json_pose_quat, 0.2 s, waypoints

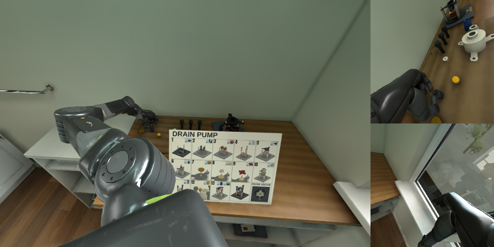R 440 -211 1309, 0 0 -100, 100 0 0, 96, tips 15 -12 123, 21 106 124, 4 106 125, -13 107 122, -28 104 102. L 116 769 886, 0 0 -100, -96 -26 0, 6, tips 18 -31 107, 18 -60 108, 6 -43 74, -10 -40 66, -21 -39 59. Base. Head 65 41. Camera 25 79 1486, 32 69 -65, 91 -42 0
{"right": {"position": [0.440, -0.211, 1.309], "rotation": [0.001, 0.707, 0.707, 0.000], "gripper": 0.096, "thumb": [0.015, -0.012, 0.123], "index": [0.021, 0.106, 0.124], "middle": [0.004, 0.106, 0.125], "ring": [-0.013, 0.107, 0.122], "little": [-0.028, 0.104, 0.102]}, "left": {"position": [0.116, 0.769, 0.886], "rotation": [0.001, 0.795, -0.606, -0.001], "gripper": 0.006, "thumb": [0.018, -0.031, 0.107], "index": [0.018, -0.060, 0.108], "middle": [0.006, -0.043, 0.074], "ring": [-0.010, -0.040, 0.066], "little": [-0.021, -0.039, 0.059]}, "base": [0.000, 0.000, 0.000], "head": [1.136, 0.712]}

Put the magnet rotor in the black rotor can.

{"right": {"rotation": [0.000, 0.707, 0.707, 0.000]}, "left": {"gripper": 0.000, "thumb": [0.018, -0.036, 0.107], "index": [0.019, -0.052, 0.108], "ring": [-0.010, -0.040, 0.067]}, "base": [0.001, 0.000, 0.000]}
